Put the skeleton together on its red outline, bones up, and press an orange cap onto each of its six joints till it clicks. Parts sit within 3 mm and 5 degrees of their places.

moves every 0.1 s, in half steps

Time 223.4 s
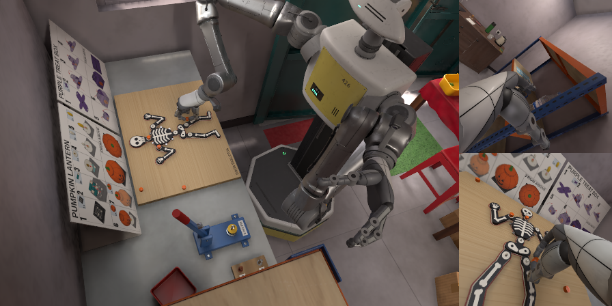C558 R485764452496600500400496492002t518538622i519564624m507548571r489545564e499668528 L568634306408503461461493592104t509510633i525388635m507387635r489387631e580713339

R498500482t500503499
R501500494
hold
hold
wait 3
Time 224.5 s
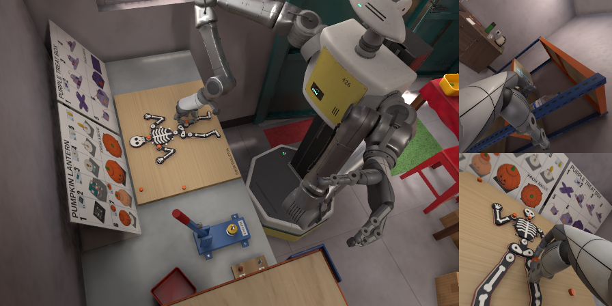C558 R484767449496600500400496492002t518538622i519564624m507548572r489545564e498669525 L568634306408503461461493592104t509510633i525388635m507387635r489387631e581713339

R504510500
R502508500
R502508500
R502506500
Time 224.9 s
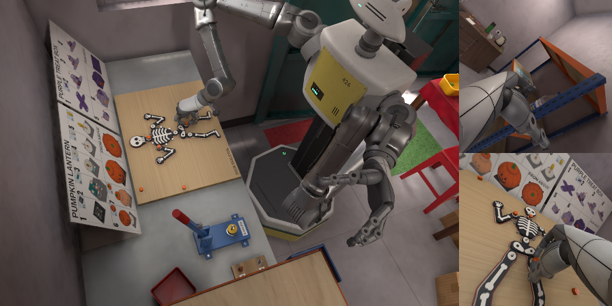C558 R484769449496600499400496492002t518538622i519564624m507548572r489545564e498671525 L568634306408503461461493592104t509510633i525388635m507387635r489387631e581713339

R502504500
hold
hold
hold
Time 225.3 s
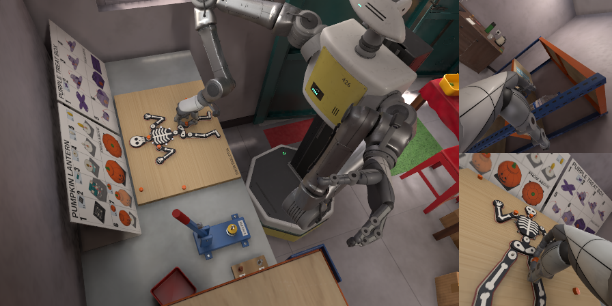C558 R484769449496600499400496492002t518538622i519564624m507548572r489545564e498672525 L568634306408503461461493592104t509510633i525388635m507387635r489387631e581713339

hold
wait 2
Rt500501500i500498499
Rt500499500i500499500
Ri500501500
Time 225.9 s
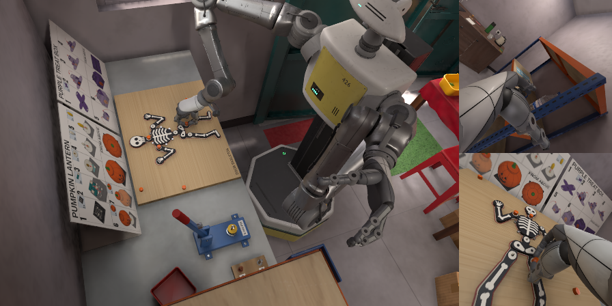C558 R484769449496600499400496492003t517537622i519564624m507548572r489545564e498672525 L568634306408503461461493592104t509510633i525388635m507387635r489387631e581713339

hold
Rt500499500i500502500
hold
Rt500497500i500503500
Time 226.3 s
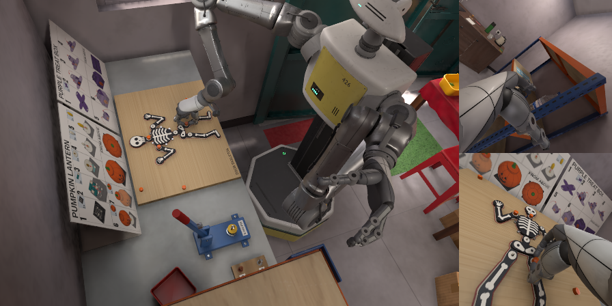C558 R484769449496600499400496492005t517536622i519566624m507548572r489545564e498672525 L568634306408503461461493592104t509510633i525388635m507387635r489387631e581713339

Ri499503500m500499503r500499503
Rt499497500m500499505r500499505
Rm500500506r500499505
R502494500m500500505r500499504
